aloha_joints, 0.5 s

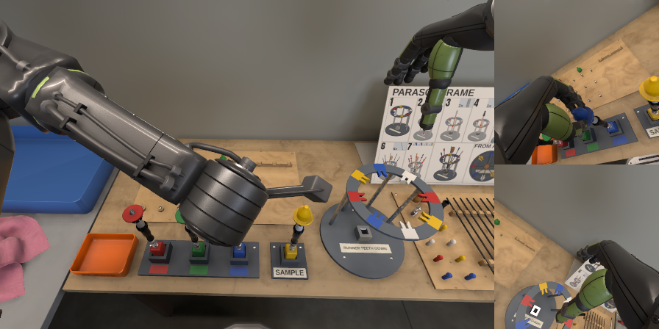R joints 108 63 -69 120 -96 97 -125, 422 -254 412, 0 0 -100, 100 0 0, 96, tips 15 -12 123, 21 106 124, 4 106 125, -13 107 122, -28 104 102. L joints 107 14 -98 136 70 -99 128, 327 17 238, 1 0 -100, -99 -13 -1, 16, tips 15 -30 124, 24 -62 126, 6 -60 125, -10 -43 56, -22 -42 51. Torso joints 421. Base. Head 0 49. Camera 100 -2 621, 66 0 -75, 0 -100 0
[1.871, 0.252, -1.712, 2.370, 1.213, -1.722, 2.238, 0.17, 0.015, -0.030, 0.124, 0.024, -0.062, 0.126, 0.006, -0.060, 0.125, -0.010, -0.043, 0.056, -0.022, -0.042, 0.051, 1.880, 1.098, -1.205, 2.090, -1.672, 1.701, -2.183, 1.00, 0.015, -0.012, 0.123, 0.021, 0.106, 0.124, 0.004, 0.106, 0.125, -0.013, 0.107, 0.122, -0.028, 0.104, 0.102, 0.421, 0.000, 0.000, 0.000, -0.001, 0.850]

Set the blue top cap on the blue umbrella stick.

[1.851, 0.587, -1.754, 2.450, 1.058, -1.177, 1.367, 0.01, 0.017, -0.045, 0.120, 0.023, -0.053, 0.123, 0.006, -0.056, 0.124, -0.010, -0.043, 0.056, -0.022, -0.042, 0.051, 1.879, 1.098, -1.205, 2.090, -1.672, 1.700, -2.183, 1.00, 0.015, -0.012, 0.123, 0.021, 0.106, 0.124, 0.004, 0.106, 0.125, -0.013, 0.107, 0.122, -0.028, 0.104, 0.102, 0.421, 0.000, 0.000, 0.000, -0.002, 0.849]
